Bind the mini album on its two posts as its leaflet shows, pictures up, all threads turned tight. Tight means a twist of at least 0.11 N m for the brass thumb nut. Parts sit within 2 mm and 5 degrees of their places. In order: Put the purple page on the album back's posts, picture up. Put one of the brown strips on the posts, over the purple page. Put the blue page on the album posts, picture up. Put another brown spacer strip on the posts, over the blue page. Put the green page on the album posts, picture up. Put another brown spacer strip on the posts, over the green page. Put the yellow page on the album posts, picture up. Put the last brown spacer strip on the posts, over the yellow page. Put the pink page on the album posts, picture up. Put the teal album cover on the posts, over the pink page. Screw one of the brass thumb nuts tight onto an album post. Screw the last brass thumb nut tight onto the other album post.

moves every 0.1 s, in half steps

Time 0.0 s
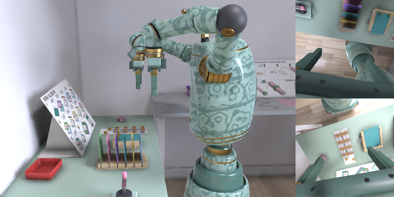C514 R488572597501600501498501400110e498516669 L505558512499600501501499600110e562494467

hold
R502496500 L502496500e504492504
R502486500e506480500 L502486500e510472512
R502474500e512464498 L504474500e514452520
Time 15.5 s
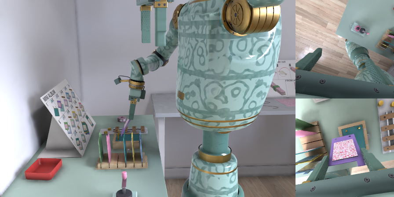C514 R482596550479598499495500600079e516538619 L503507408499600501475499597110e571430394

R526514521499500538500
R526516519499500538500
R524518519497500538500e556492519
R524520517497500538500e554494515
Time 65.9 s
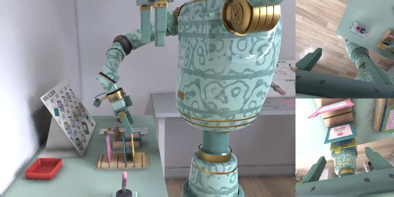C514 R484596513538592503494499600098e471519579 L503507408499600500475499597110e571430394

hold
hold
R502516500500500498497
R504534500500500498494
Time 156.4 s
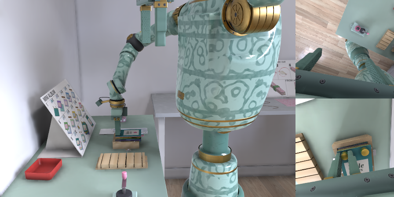C514 R465618554500600500497500600017e484518608 L503507408499600501475499597110e571430394

R500500500500614500500
R500500500500614500500
R500500500498614500500
R500500500498614500500
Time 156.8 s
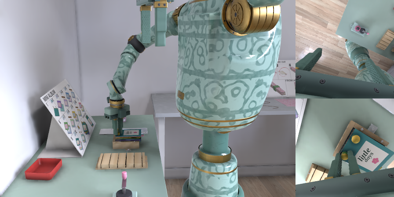C514 R465618554500600500579500562017e485520608 L503507408499600501475499597110e571430394

R500500500498614500500
R500500500500614500500
R500500500500614500500e504504502
R500500500498614500500
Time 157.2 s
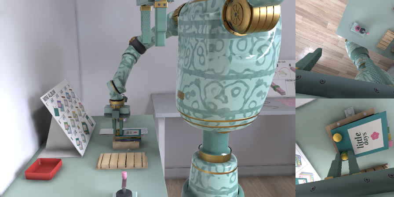C514 R465618554500600500599500483017e487521609 L503507408499600501475499597110e571430394

R500500500498614500500
R500500500498614500500
R500500500500614500500
R500500500500614500500
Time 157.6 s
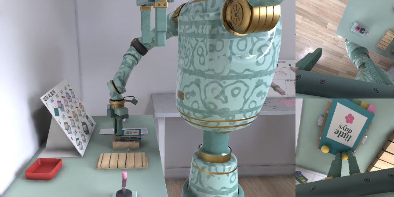C514 R465618553500600500554500416017e489523610 L503507408499600501475499597110e571430394

R500500500498614500500e504504500
R500500500498616500500
R500500500498616500500
R500500500498614500500
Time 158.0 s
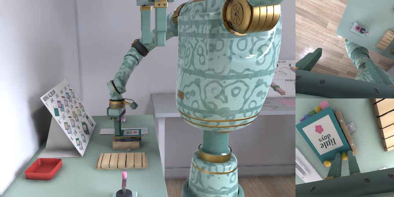C514 R465618553500600500473500404017e490524610 L503507408499600500475499597110e571430394

R500500502498614500500
R500500502498614500500
R500502502500614500500e502504502
R500502502500590500500
